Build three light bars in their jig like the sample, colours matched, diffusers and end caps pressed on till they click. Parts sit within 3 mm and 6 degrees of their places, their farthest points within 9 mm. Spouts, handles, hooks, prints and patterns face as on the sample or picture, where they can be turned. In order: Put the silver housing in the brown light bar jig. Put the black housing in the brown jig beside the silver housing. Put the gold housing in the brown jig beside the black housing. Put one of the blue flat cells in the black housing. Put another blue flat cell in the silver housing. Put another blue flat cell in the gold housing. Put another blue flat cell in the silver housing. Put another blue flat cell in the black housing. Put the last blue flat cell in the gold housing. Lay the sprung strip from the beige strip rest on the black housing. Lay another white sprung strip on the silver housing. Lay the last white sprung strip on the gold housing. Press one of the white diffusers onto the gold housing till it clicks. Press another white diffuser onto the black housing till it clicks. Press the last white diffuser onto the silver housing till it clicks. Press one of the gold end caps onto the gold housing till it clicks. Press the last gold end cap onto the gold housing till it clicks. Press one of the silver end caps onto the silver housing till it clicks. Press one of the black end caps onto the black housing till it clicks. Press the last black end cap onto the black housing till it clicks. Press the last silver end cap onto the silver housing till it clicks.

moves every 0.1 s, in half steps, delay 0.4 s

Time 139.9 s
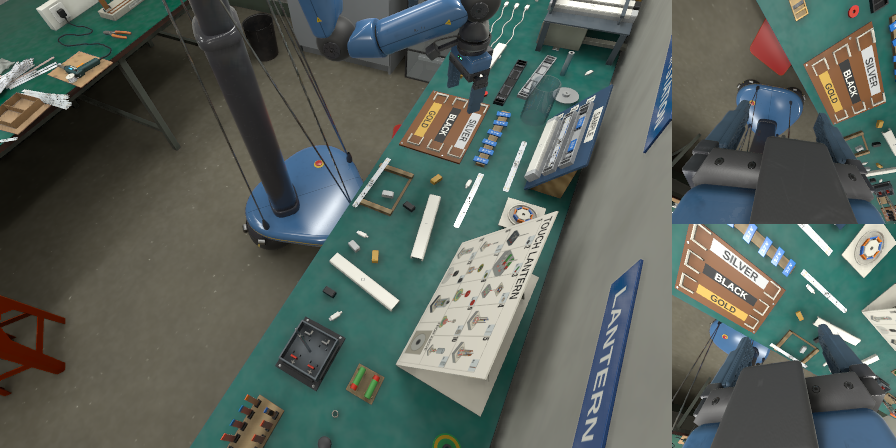C557 R559668445500600500530500405094e485632465 L544668537500600500530500405094e469626561

hold
B500497495
B499490483
B498480468
B496470453
B495463442
B494459435
B494458432
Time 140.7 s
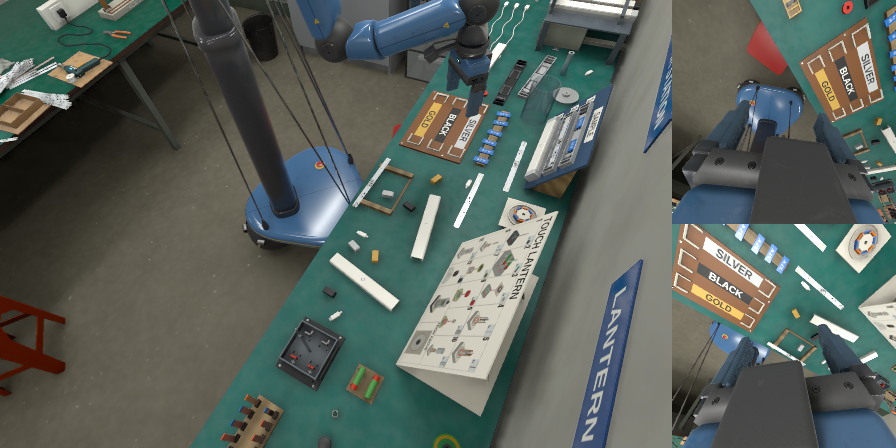C557 R557667439500600499527499404094e484632462 L545668531500600499527499404094e471626558

B494459433
B495464440
B496470450
B497478463
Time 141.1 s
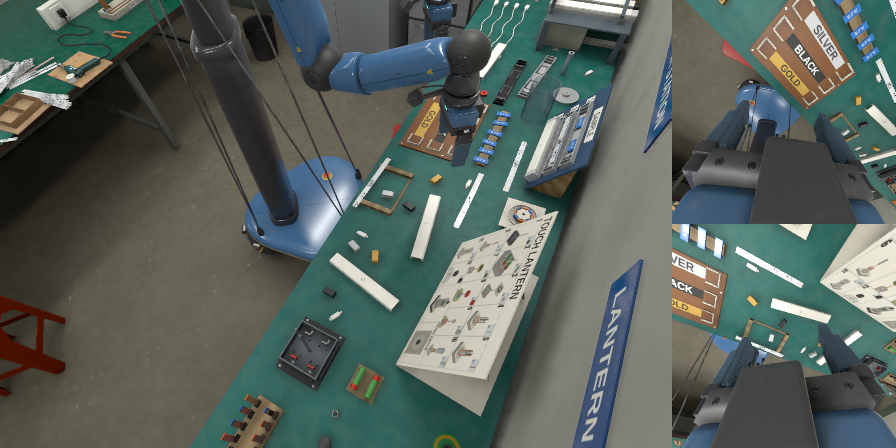C557 R544668399500600500509500400094e477632438 L548668492500600500509500400094e480626536

B498487478
B501495490
B506496488
B512490474
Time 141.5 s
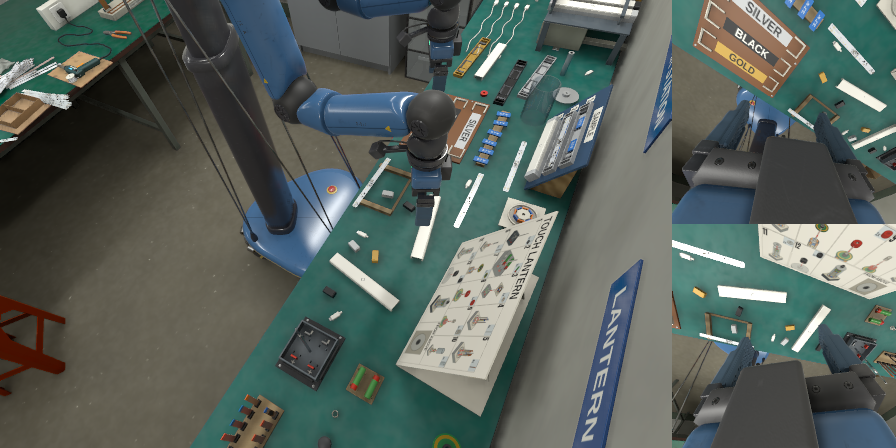C557 R523668366500600500492500400094e464632415 L544668457500600500492500400094e485626510

B519482458
L503502488 B524476445
B528471437
B529469433
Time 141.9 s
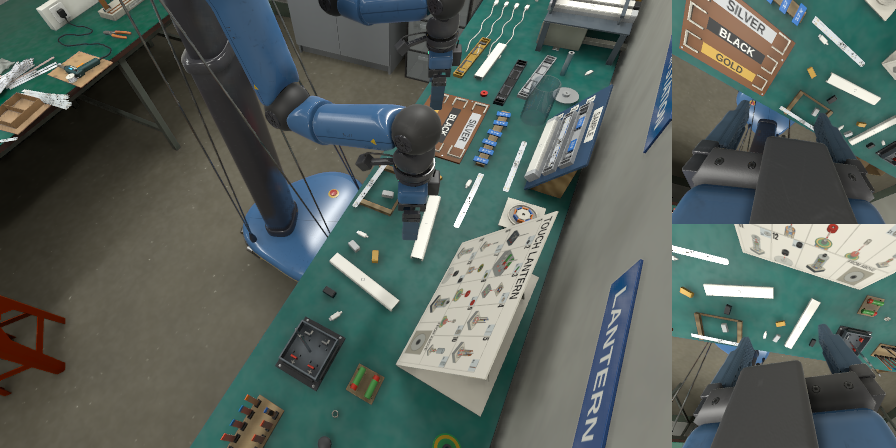C557 R518667359500600500487500401094e461632409 L544667449500600500487500401094e486626503

B529470432
B526473436
B523477444
B518482456
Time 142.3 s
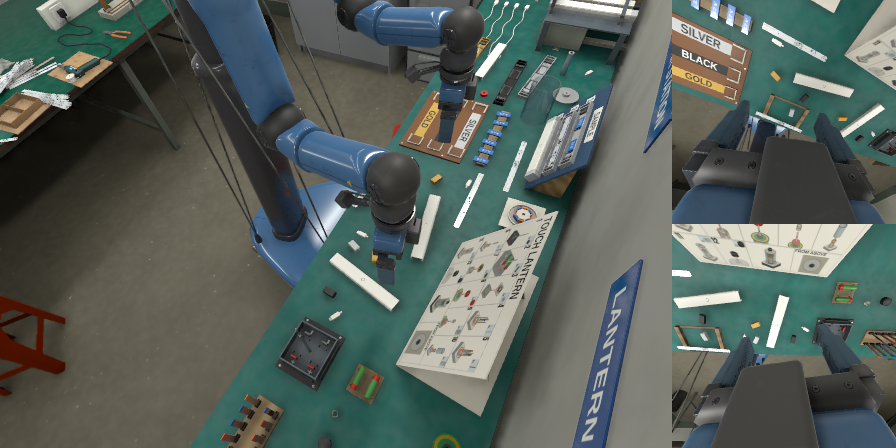C557 R506668333500600500470500405094e458632394 L547668417500600500470500405094e498626483

B513488470
B506494485
hold
hold
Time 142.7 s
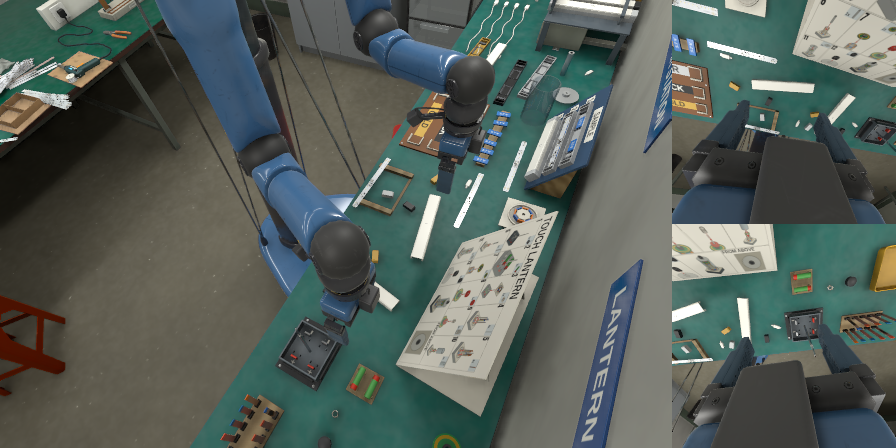C557 R489668310500600500454500411094e451632377 L543668386500600500454500411094e508626456

hold
hold
hold
hold
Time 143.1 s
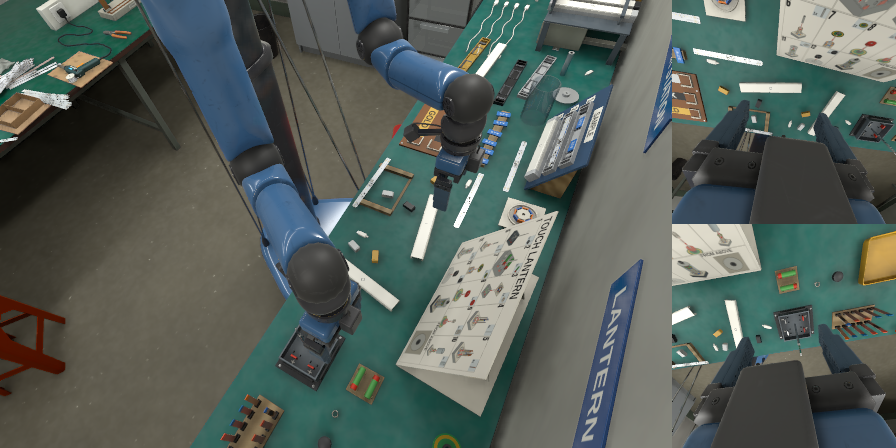C557 R482668303500600500449500414094e448632372 L541668376500600501449500414094e509626448

hold
R499498502
hold
hold
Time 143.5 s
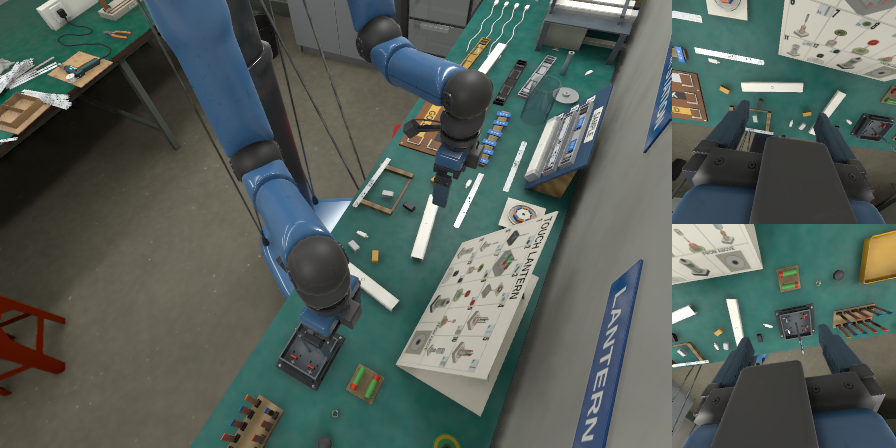C557 R482668304500600500449500414094e448632372 L541668377500600500449500414094e509626448

L505500509500502500500
L512500518500506500460
L526502538500514500460
L539504560500520500460
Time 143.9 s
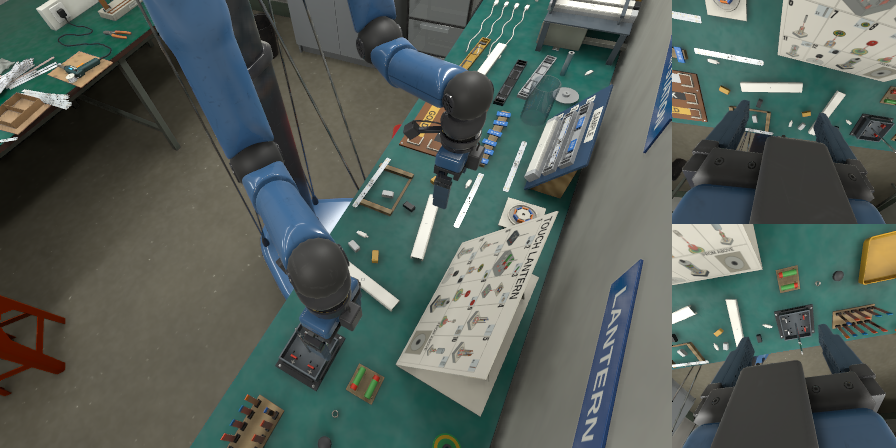C557 R482668304500600500449500414094e448632372 L541668377500600500449500414094e509626448

L552504581500526500460
L561504597500532500472
L565504603500534500500
L567504603501534498500
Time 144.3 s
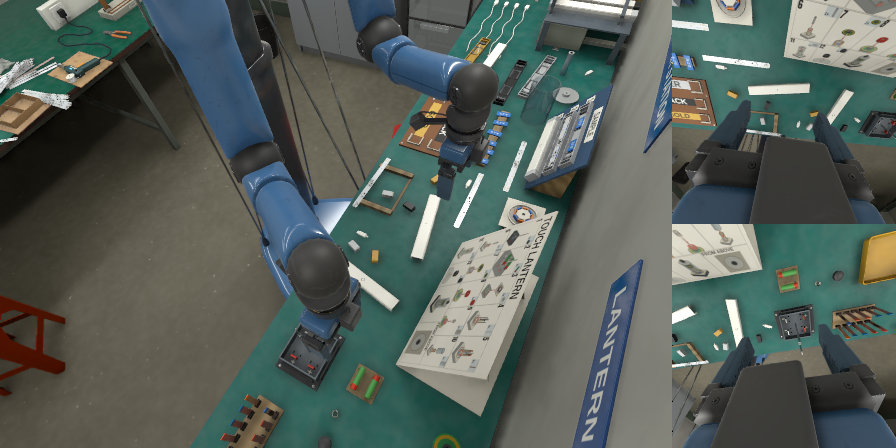C557 R482668304500600500449500414094e448632372 L545668383500600500443500418083e509628451

L568504602503534499500
L566504601503534499500
L566504601500534500500
L567504603500534500500
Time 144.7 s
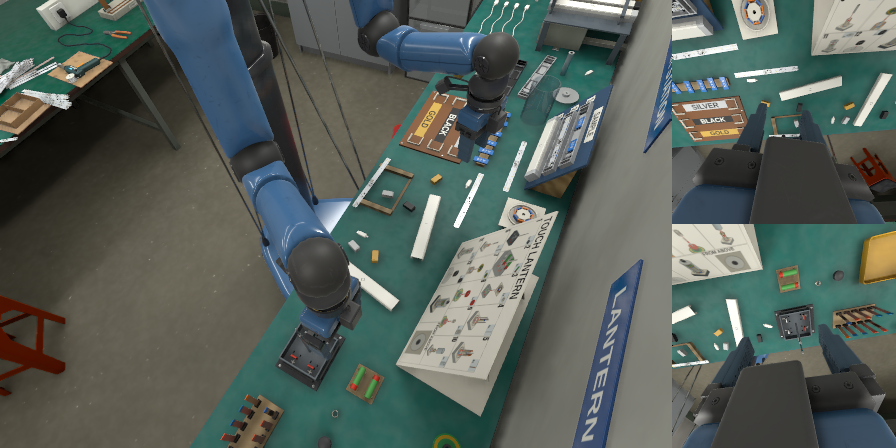C557 R483668304500600500449500414094e448632372 L559669404500600499425499434048e510631463

L567504603501534498500
L567504603503534499500
L568504602503534499500
L569504602501534498500
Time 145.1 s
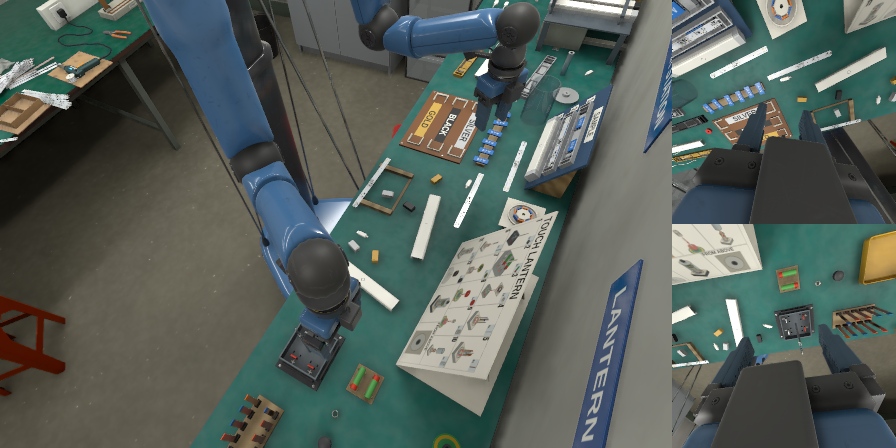C557 R482668304500600500449500414094e448632372 L573670426499600499410499456048e510632471

L569504602501534498500
L569504604503534499500
L569504604503534499500
L569504602501534498500
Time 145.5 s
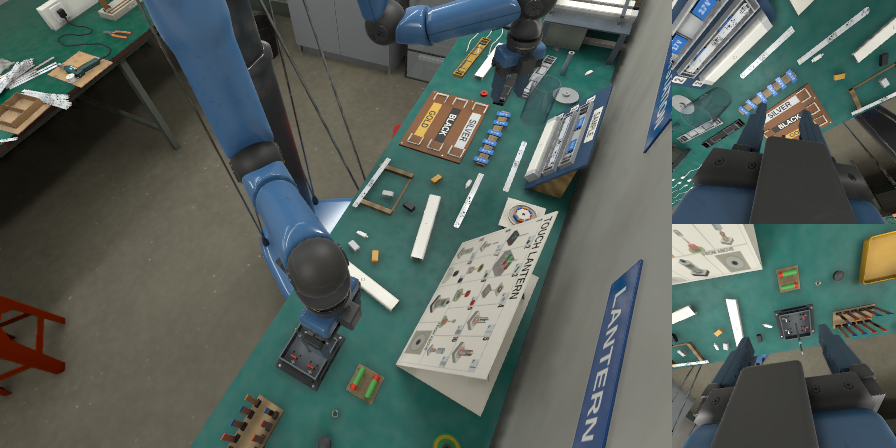C557 R482668304500600500449500414094e448632372 L588671449499600499402499481048e514632475

L569504602500534500500
L569504604500534500500
L569502604503534499500
L569502602503534499500
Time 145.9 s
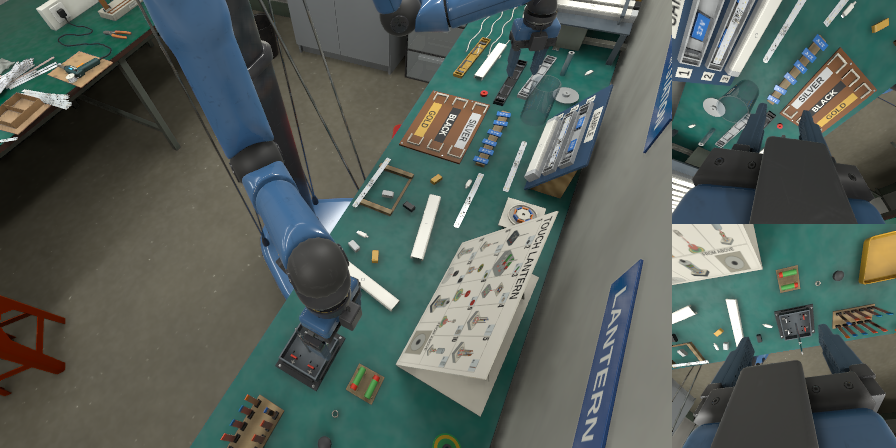C557 R482668304500600500449500414094e448632372 L601672469500600500400500503048e523630479

L569502602501534498500
L569502602501534498500
L564502594501532498500
L556502582501528498500
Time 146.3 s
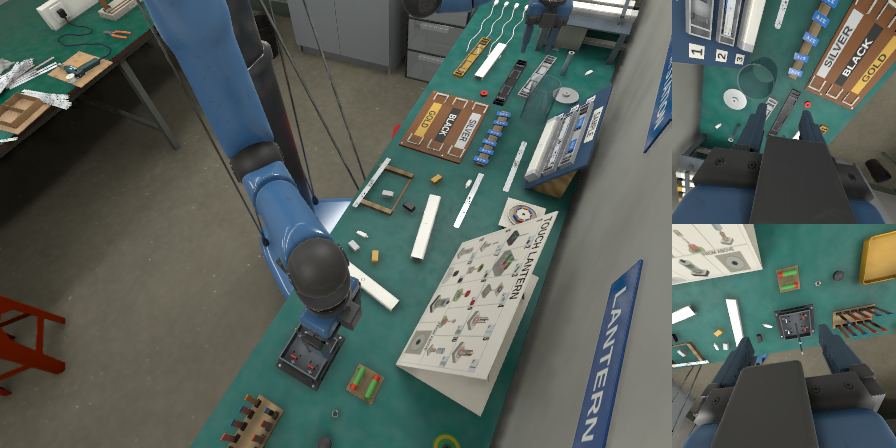C557 R482668304500600500449500414094e448632372 L617673494499600500405499532048e537624486

L541500561501520498500
L526498538503512499500
L512498518503506499500
L504498506
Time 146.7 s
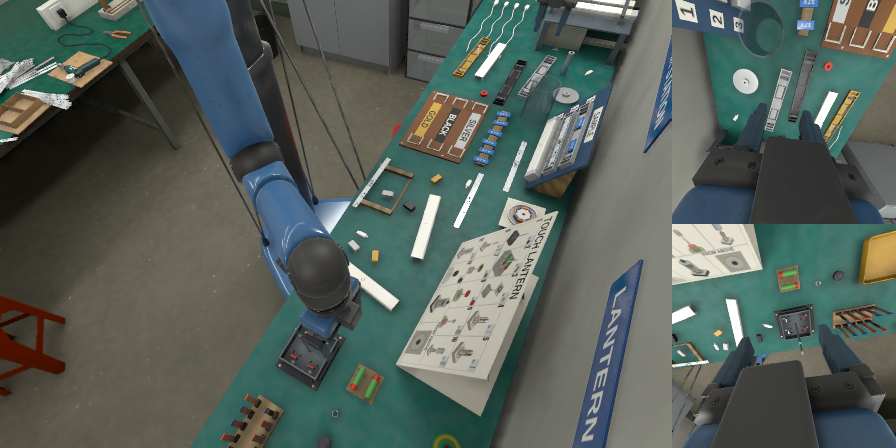C557 R483668304500600500449500414094e448632372 L631674516499600499416500554048e552612496

L502498501
hold
hold
R500504500 L500504500
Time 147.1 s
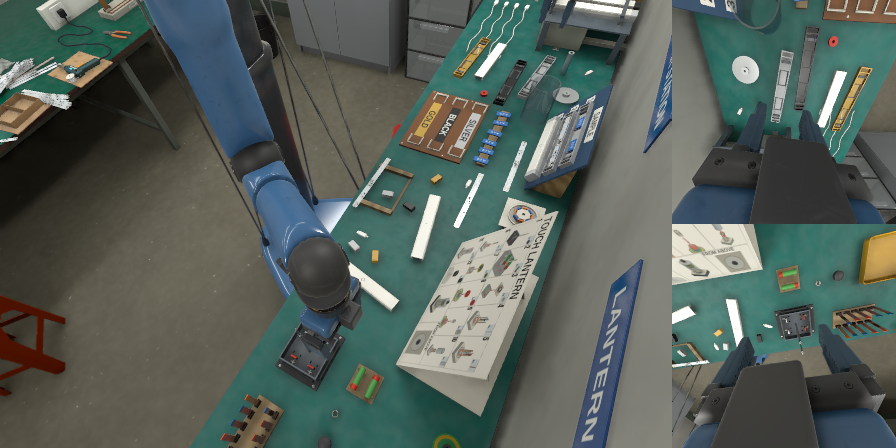C557 R483668304500600500449500414094e448632372 L636674523499600500421500561048e560604502

R500512500e500512500 L500512500e500512500
R500524500e500526500 L500522500e500526500
R500534500e500536500 L498534499e500538500
R500540500e500540500 L500542500e500538500
R500550500e499542502 L500552500e502538501
